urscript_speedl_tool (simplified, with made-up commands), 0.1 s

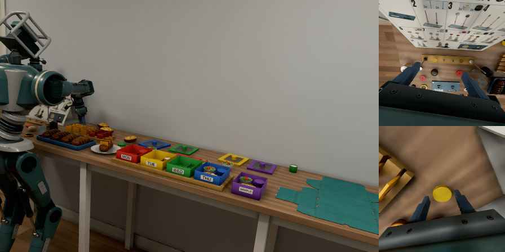R -702 561 2183, 15 98 13, -60 -1 80, 60. L -1076 306 2279, 0 100 0, 82 0 -57, 102. Base. Camera 585, 2 23 97, 100 -10 0

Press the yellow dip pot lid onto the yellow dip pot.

right: speedl(in_tool([0.004, 0.000, 0.031, 0.00, 0.00, 0.00]), a=5)
right: rq_move(116)
left: speedl(in_tool([0.000, 0.000, 0.000, 0.00, 0.00, 0.00]), a=5)
left: rq_move(19)
set_base([0.000, 0.000, 0.00])
